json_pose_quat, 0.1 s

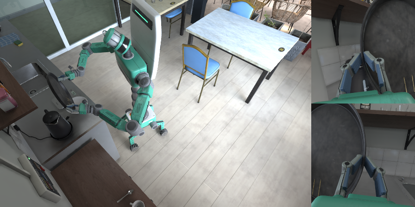R 630 -167 1176, 89 36 29, 41 -90 -12, 5. L 632 174 1177, 88 -37 30, -42 -90 11, 5. Base. Camera 451 1224 2305, -29 -53 -80, -87 49 -1
{"right": {"position": [0.630, -0.167, 1.176], "rotation": [0.204, -0.590, -0.079, -0.777], "gripper": 0.005}, "left": {"position": [0.632, 0.174, 1.177], "rotation": [0.206, 0.587, -0.084, 0.778], "gripper": 0.005}, "base": [0.000, 0.000, 0.000]}

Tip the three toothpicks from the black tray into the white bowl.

{"right": {"position": [0.603, -0.162, 1.179], "rotation": [0.200, -0.526, -0.105, -0.820], "gripper": 0.000}, "left": {"position": [0.604, 0.167, 1.179], "rotation": [0.202, 0.525, -0.110, 0.819], "gripper": 0.001}}
